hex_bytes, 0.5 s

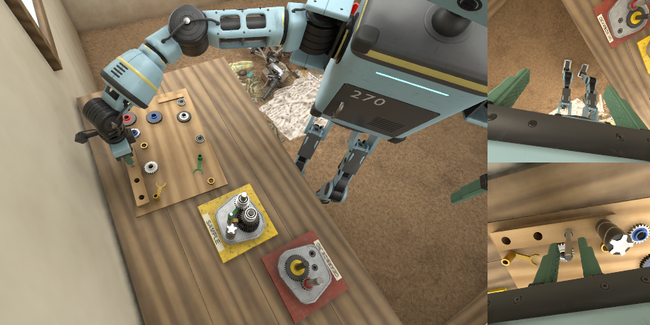R -308 767 417, 0 100 0, -47 0 88, 29. L 517 443 161, 0 100 0, -94 0 34, 110. Base. Camera 1624, 8 88 47, 100 -9 0

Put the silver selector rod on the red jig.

7FD805824800800800FFF800800800800800800000800800800
